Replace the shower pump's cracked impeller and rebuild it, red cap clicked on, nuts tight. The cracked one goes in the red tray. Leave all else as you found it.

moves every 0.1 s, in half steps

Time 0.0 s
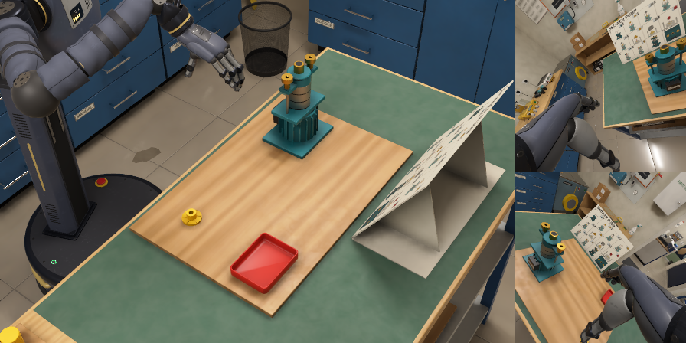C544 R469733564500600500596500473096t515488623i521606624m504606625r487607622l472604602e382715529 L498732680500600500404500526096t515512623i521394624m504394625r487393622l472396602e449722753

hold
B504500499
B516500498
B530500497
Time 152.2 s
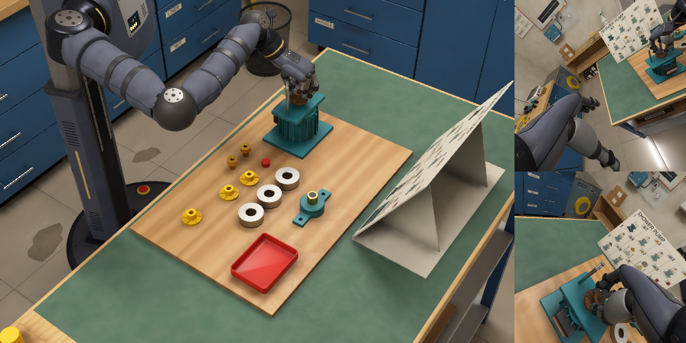C544 R518774602500600500598500479015t515531624i524560626m506562625r490540560l479540554e449736540 L503732700500600500411500545096t515512623i521394624m504394625r487393622l472396602e450721776

R500426500t501513497r500501497l500501498
R500410500t501513496i498493498m500494498l500501498
R499406498r500501498l500501498e509446504
R498410496t501514496r500501498 Le498502501
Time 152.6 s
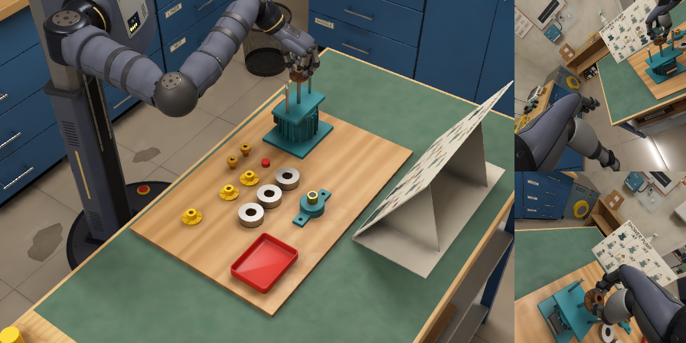C544 R518755602500600500598500479015t515531624i524560626m506563625r490541557l478541552e450727541 L503732700500600500411500545096t515512623i521394624m504394625r487393622l472396602e451721776

R494426480i499492497l500501499
R491446460r499501499
R486472433m499493497r499501499
R483492414t501511497i499495499m499494498r500502499
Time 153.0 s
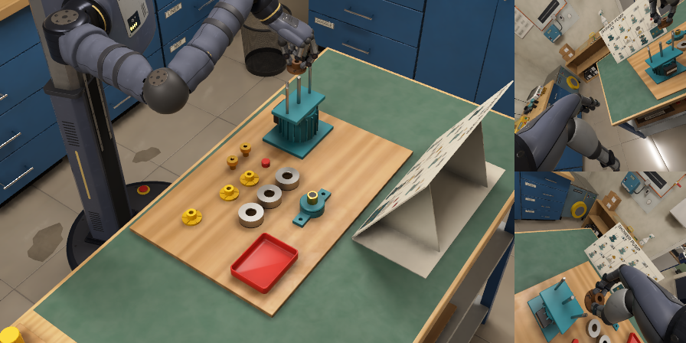C544 R515746592500600500598500479015t515531624i524559625m506563625r490542556l478542551e446721536 L503732701500600500411500545096t515512623i521394624m504394625r487393622l472396602e450721776

R479504403
R478508399
R477516397
R478524399
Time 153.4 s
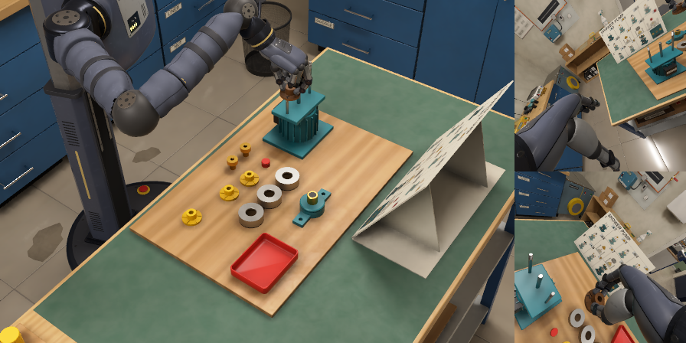C544 R511748569500600500598500479015t515531624i524559626m506563625r490543556l478542551e432725523 L503732700500600500411500545096t515512623i521394624m504394625r487393622l472396602e450721776

R478534401e424516456
R480542404e427514463
R479548407t501512497e431518470
R479550407t501514496i498494497m500493497e434518476
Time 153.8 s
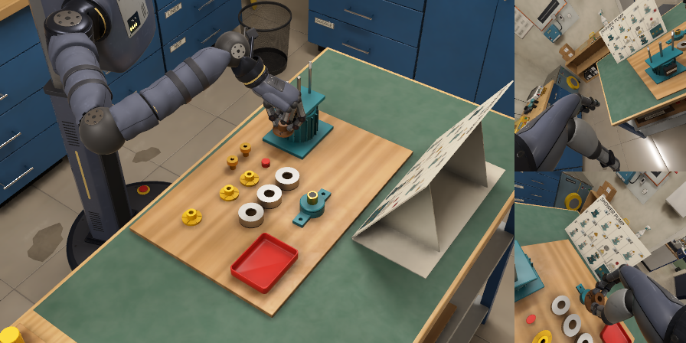C544 R506758548500600500598500479015t515531624i524559626m506563625r490543556l478542551e416729515 L503732700500600500411500545096t515512623i521394624m504394625r487393622l472396602e450721776

R481550406t501512497i498494498e430514477
R479552407t501513496
R479550407t501515495i499493498m500492497
R479548407t501516495i499492497
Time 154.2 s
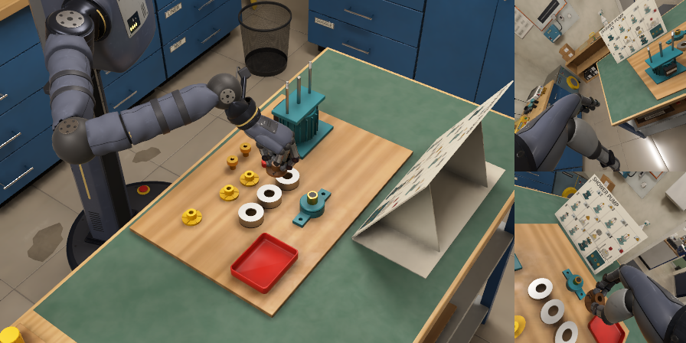C544 R502769528500600500598500479015t515532624i524559626m506563625r490543556l478542551e402731511 L503732700500600500411500545096t515512623i521394624m504394625r487393622l472396602e450721776

R480550409
R480550409
R480550409
R480550409
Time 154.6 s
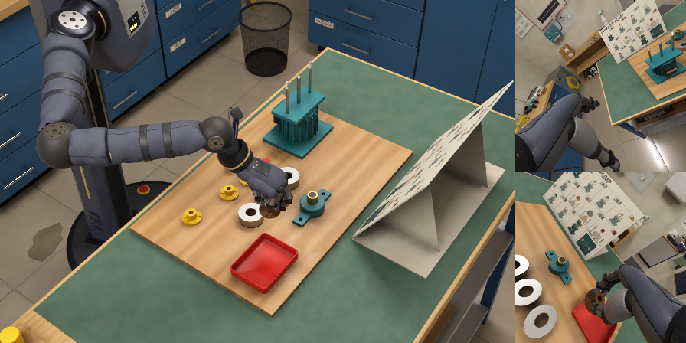C544 R497780508500600500598500479014t515532624i524559625m506563625r490543556l478542551e394733510 L503732700500600500411500545096t515512623i521394624m504394625r487393622l472396602e450721776

R481548415
R483544423
R489544447e500504500
R494544471
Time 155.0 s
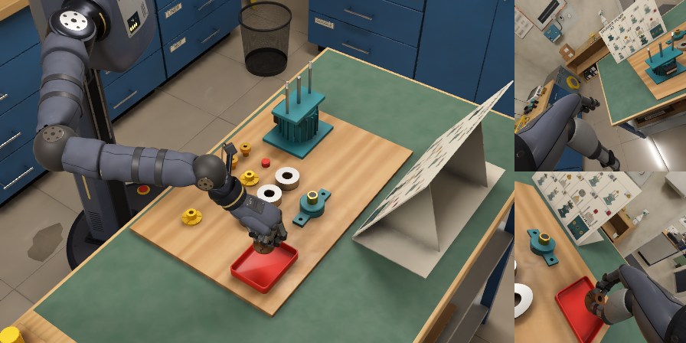C544 R494790493500600500598500479014t515532624i524559625m506563625r490543556l478542551e392735510 L503732700500600500411500545096t515512623i521394624m504394625r487393622l472396602e450721776

R498528487t501513496i499494498m500493497
R498514496t501510497i499495498m500494497
R500504500
hold
